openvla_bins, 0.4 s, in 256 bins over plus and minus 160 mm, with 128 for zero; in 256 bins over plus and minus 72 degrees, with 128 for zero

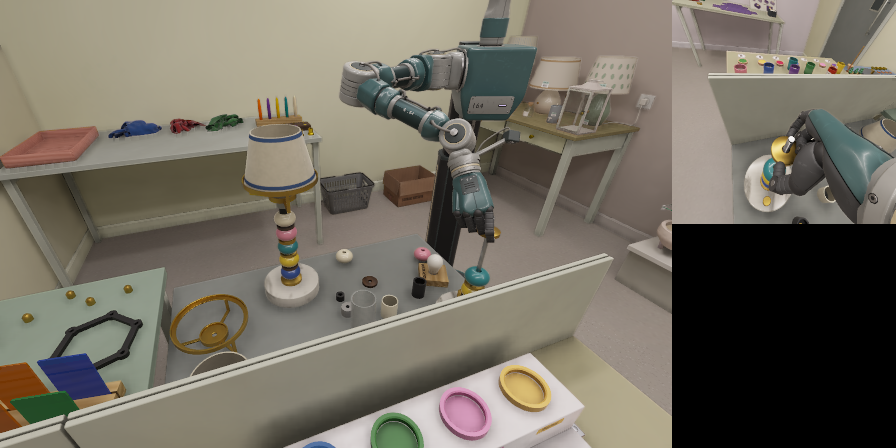R 332 23 708, 40 83 39, -27 51 -82, 25, tips 17 20 107, 16 75 108, 6 45 63, -10 43 56, -22 42 51. Base. Camera 659, -1 -86 -52

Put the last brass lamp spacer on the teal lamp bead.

129 178 158 128 128 128 26 128 128 128 128 128 128 128 128 128 128 128 128 128 128 128 128 128 128
